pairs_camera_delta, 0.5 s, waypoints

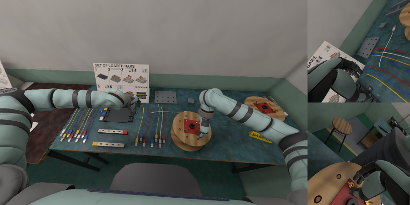R 247 148 550, 4 45 89, -17 88 -43, 16, tips 13 25 104, 20 54 105, 5 54 105. L -106 36 607, 0 64 77, -39 70 -59, 40, tips 13 -13 105, 20 -65 105, 6 -66 105. Base. Head 3 49. Camera 659, 0 -65 -76

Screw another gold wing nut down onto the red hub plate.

R: position x=+0 y=+8 z=+9 rotation rx=+0.6 ry=+37.2 rz=+43.7 grip=-1 thumb thumb_x=+0 thumb_y=+0 thumb_z=+0 index index_x=+0 index_y=+0 index_z=+0 middle middle_x=+0 middle_y=+0 middle_z=+0 | L: position x=+0 y=+0 z=+0 grip=+1 thumb thumb_x=+0 thumb_y=+0 thumb_z=+0 index index_x=+0 index_y=+0 index_z=+0 middle middle_x=+0 middle_y=+0 middle_z=+0 | base forward=+0 left=+0 turn_left=+0.0
